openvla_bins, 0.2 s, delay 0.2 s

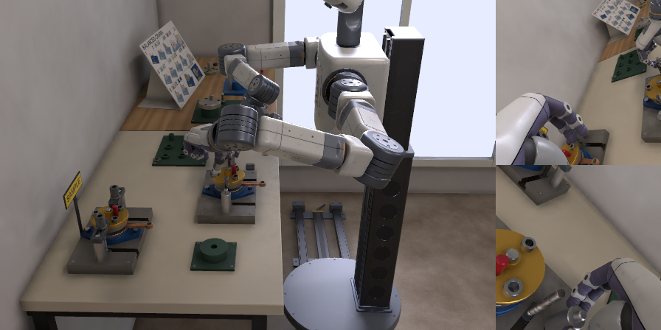R -54 -34 1603, 1 87 50, -99 8 -12, 18, tips 16 29 124, 24 62 125, 7 62 126, -10 43 56, -22 42 51. L -89 -3 1172, -16 71 69, 51 66 -56, 38, tips 15 -20 124, 24 -73 125, 6 -73 125, -10 -40 66, -22 -39 59. Camera 842, -1 -88 -48

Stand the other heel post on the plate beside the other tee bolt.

128 132 130 128 128 128 9 128 128 128 128 128 128 128 128 128 128 128 128 128 128 128 128 128 128 128 128 128 101 128 128 128 128 128 128 128 128 128 128 128 128 128 128 128
